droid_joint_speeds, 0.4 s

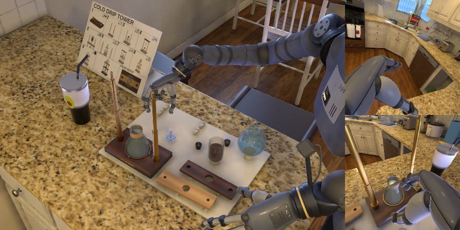R joints 30 41 -26 97 57 -55 34, 608 -200 185, 7 55 -83, 100 0 8, 63, tips 15 8 124, 24 86 125, 6 86 125, -10 41 66, -22 39 59. L joints 9 49 35 140 53 -92 85, 451 367 438, 63 -50 -59, -65 -76 -5, 96, tips 15 12 123, 21 -106 124, 4 -106 125, -13 -107 122, -28 -104 102. Torso joints 886. Base. Camera 552 806 1110, 1 -73 -69, -100 -1 0

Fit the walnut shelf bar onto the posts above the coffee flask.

[0.03, 0.06, -0.21, 0.63, -0.15, -0.31, -0.03, 0.34, 0.000, 0.000, 0.000, 0.000, 0.000, 0.000, 0.000, 0.000, 0.000, 0.000, 0.000, 0.000, 0.000, 0.000, 0.000, 0.00, 0.00, 0.00, 0.01, 0.00, 0.00, 0.01, 0.00, 0.000, 0.000, 0.000, 0.000, 0.000, 0.000, 0.000, 0.000, 0.000, 0.000, 0.000, 0.000, 0.000, 0.000, 0.000, 0.000, 0.000, 0.000, 0.000]
